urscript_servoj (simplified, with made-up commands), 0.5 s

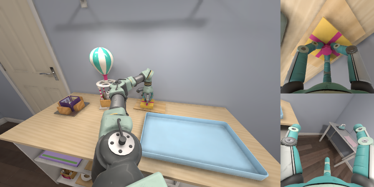R joints 7 47 69 138 -120 107 -120, 344 -426 300, 94 31 -13, 31 -95 2, 142, tips 0 -82 147, 71 41 147, -71 41 147. L joints 72 85 -64 63 -134 118 65, 347 715 61, 1 0 -100, -61 79 -1, 22, tips 0 18 146, 17 -10 146, -17 -10 146. Torso joints 252. Base. Head 70 29. Camera 54 87 514, 30 82 -49, 94 -34 0
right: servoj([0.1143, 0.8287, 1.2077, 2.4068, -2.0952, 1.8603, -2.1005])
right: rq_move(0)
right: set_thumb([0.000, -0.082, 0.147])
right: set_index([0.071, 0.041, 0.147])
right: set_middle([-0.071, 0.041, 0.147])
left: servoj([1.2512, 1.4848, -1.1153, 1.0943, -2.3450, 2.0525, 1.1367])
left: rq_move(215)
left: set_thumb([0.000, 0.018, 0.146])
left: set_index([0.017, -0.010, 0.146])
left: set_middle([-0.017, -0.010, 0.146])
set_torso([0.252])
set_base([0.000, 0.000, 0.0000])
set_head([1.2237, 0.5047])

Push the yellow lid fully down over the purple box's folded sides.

right: servoj([0.1164, 0.8322, 1.2070, 2.4060, -2.0950, 1.8607, -2.0978])
left: servoj([1.2879, 1.7657, -1.1727, 1.3885, -2.2141, 2.0242, 1.1463])
left: rq_move(244)
left: set_thumb([0.000, 0.003, 0.139])
left: set_index([-0.001, 0.001, 0.136])
left: set_middle([0.001, 0.001, 0.136])
set_torso([0.251])
